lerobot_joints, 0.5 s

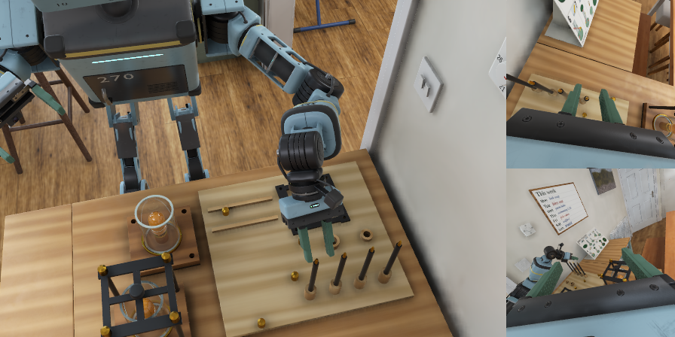R joints 91 36 -18 127 -120 71 37, 516 -144 449, 75 66 -7, 63 -75 -20, 110. L joints 107 37 -52 73 -131 85 32, 729 344 233, 62 8 -78, 13 -99 0, 34. Torso joints 397. Base. Camera 1162 147 1134, -59 9 -81, 17 99 -1
{"right_j1.pos": 91.1, "right_j2.pos": 36.2, "right_j3.pos": -17.9, "right_j4.pos": 127.4, "right_j5.pos": -120.3, "right_j6.pos": 70.9, "right_j7.pos": 36.7, "right_grip.pos": 100, "left_j1.pos": 106.7, "left_j2.pos": 37.4, "left_j3.pos": -51.8, "left_j4.pos": 73.4, "left_j5.pos": -130.6, "left_j6.pos": 84.5, "left_j7.pos": 31.9, "left_grip.pos": 31, "t1.pos": 397.4, "forward.pos": 0.0, "left.pos": 0.0, "turn_left.pos": 0.0}

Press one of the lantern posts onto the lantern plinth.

{"right_j1.pos": 91.1, "right_j2.pos": 36.2, "right_j3.pos": -17.8, "right_j4.pos": 127.4, "right_j5.pos": -120.3, "right_j6.pos": 70.9, "right_j7.pos": 36.7, "right_grip.pos": 100, "left_j1.pos": 103.3, "left_j2.pos": 38.2, "left_j3.pos": -52.2, "left_j4.pos": 75.1, "left_j5.pos": -131.7, "left_j6.pos": 82.0, "left_j7.pos": 33.5, "left_grip.pos": 31, "t1.pos": 397.4, "forward.pos": -0.1, "left.pos": 0.2, "turn_left.pos": 0.0}
